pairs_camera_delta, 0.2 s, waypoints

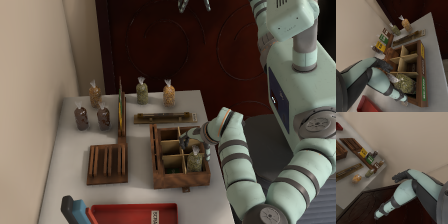R 98 -374 1321, 0 76 65, -100 6 -7, 81, tips 13 -10 103, 18 89 104, 3 90 105. L 85 119 1102, -1 76 65, 77 42 -48, 72, tips 12 3 105, 17 -82 106, 3 -81 106. Base. Camera 923, 0 -76 -65

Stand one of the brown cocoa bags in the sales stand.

R: position x=+1 y=+0 z=+0 rotation rx=+0.0 ry=+0.0 rz=+0.1 | L: position x=+0 y=-35 z=-82 rotation rx=-0.2 ry=+0.0 rz=+0.0 grip=+9 thumb thumb_x=+1 thumb_y=+7 thumb_z=-2 index index_x=+1 index_y=-7 index_z=-1 middle middle_x=+0 middle_y=-8 middle_z=+0 | base forward=+0 left=+0 turn_left=+0.0
